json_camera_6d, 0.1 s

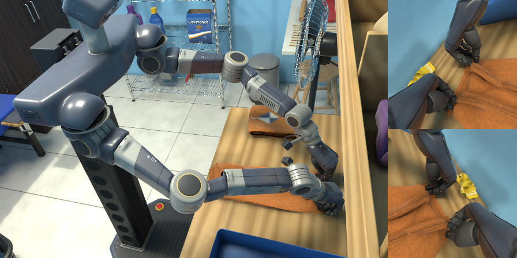R 409 246 1029, 13 75 65, 94 -31 17, 0, tips 17 39 125, 22 55 126, 8 52 126, -13 47 122, -28 48 109. L 436 168 1119, 12 75 65, -68 -41 60, 0, tips 11 -70 113, 20 -46 121, 4 -40 120, -12 -46 122, -28 -48 109. Base. Camera 922, -12 -75 -65
{"right": {"position": [0.409, 0.246, 1.029], "rotation": [-0.325, -0.587, 0.741, 0.936, -0.310, 0.166], "gripper": 0.000, "thumb": [0.017, 0.039, 0.125], "index": [0.022, 0.055, 0.126], "middle": [0.008, 0.052, 0.126], "ring": [-0.013, 0.047, 0.122], "little": [-0.028, 0.048, 0.109]}, "left": {"position": [0.436, 0.168, 1.119], "rotation": [-0.721, 0.519, -0.459, -0.681, -0.412, 0.605], "gripper": 0.000, "thumb": [0.011, -0.070, 0.113], "index": [0.020, -0.046, 0.121], "middle": [0.004, -0.040, 0.120], "ring": [-0.012, -0.046, 0.122], "little": [-0.028, -0.048, 0.109]}, "base": [0.000, 0.000, 0.000]}

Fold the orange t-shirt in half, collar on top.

{"right": {"position": [0.408, 0.249, 1.031], "rotation": [-0.325, -0.588, 0.741, 0.937, -0.303, 0.171], "gripper": 0.000, "thumb": [0.020, 0.079, 0.102], "index": [0.019, 0.032, 0.115], "middle": [0.005, 0.038, 0.119], "ring": [-0.013, 0.048, 0.122], "little": [-0.028, 0.048, 0.109]}, "left": {"position": [0.437, 0.167, 1.121], "rotation": [-0.721, 0.520, -0.458, -0.682, -0.414, 0.603], "gripper": 0.000, "thumb": [0.019, -0.081, 0.106], "index": [0.020, -0.034, 0.116], "middle": [0.005, -0.037, 0.119], "ring": [-0.012, -0.046, 0.122], "little": [-0.028, -0.048, 0.109]}, "base": [0.000, 0.000, 0.000]}
